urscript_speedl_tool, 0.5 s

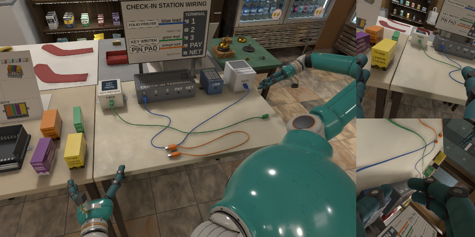R 402 570 864, -86 42 -27, -13 -71 -69, 24, tips 0 -42 145, 12 -2 139, -12 1 142. L -223 582 374, -24 11 96, 94 -21 26, 126, tips 0 75 145, 12 -74 147, -12 -74 147. Base. Camera 721, 2 67 74, 100 -3 0

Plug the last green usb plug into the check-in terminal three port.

speedl(in_tool([0.089, 0.016, 0.074, -0.34, 0.54, -1.40]), a=5) # right
rq_move(206) # right
set_thumb([0.000, 0.000, 0.000]) # right
set_index([0.000, 0.000, 0.000]) # right
set_middle([0.000, 0.000, 0.000]) # right
speedl(in_tool([0.000, 0.000, 0.000, 0.00, 0.00, 0.00]), a=5) # left
rq_move(0) # left
set_thumb([0.000, 0.000, 0.000]) # left
set_index([0.000, 0.000, 0.000]) # left
set_middle([0.000, 0.000, 0.000]) # left
set_base([0.000, 0.000, 0.000])
